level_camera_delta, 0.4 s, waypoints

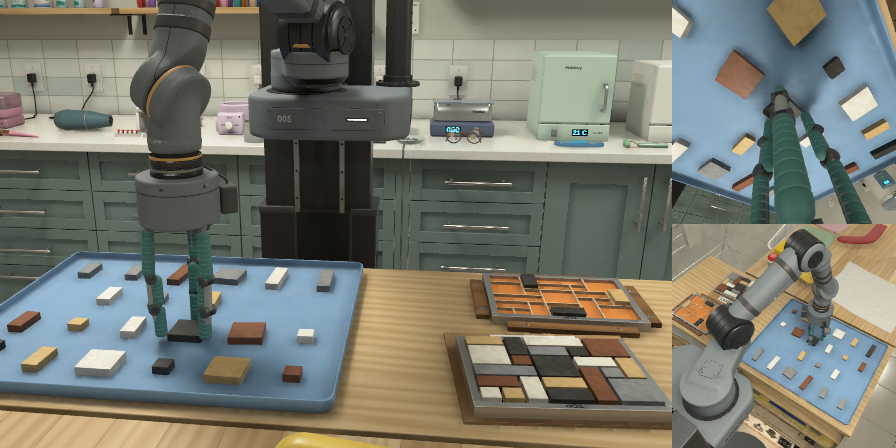R -196 380 790, -1 100 0, -13 0 -99, 52. Base. Camera 406, 0 30 95, 100 0 0

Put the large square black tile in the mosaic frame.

R503482501500500500491 B500500500
